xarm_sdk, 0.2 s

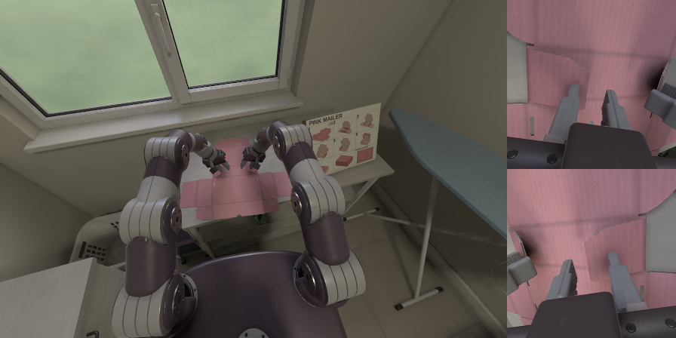R 595 -59 50, 13 37 -92, 4 -93 -37, 40. L 597 54 50, 12 -36 -92, -6 -93 36, 30. Base. Camera 19 -11 755, 61 -9 -78, -14 -99 0
right.set_servo_cartesian([595.5, -59.1, 50.0, -158.4, -8.0, -0.6])
right.set_gripper_position(359)
left.set_servo_cartesian([597.2, 54.4, 50.2, 158.8, -7.8, -0.8])
left.set_gripper_position(269)
base.move(0.0, 0.0, 0.0)

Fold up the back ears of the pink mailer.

right.set_servo_cartesian([596.1, -53.9, 33.0, -155.8, -7.9, -0.5])
right.set_gripper_position(253)
left.set_servo_cartesian([597.4, 49.7, 32.9, 156.2, -7.9, -0.8])
base.move(-0.1, -0.1, 0.0)
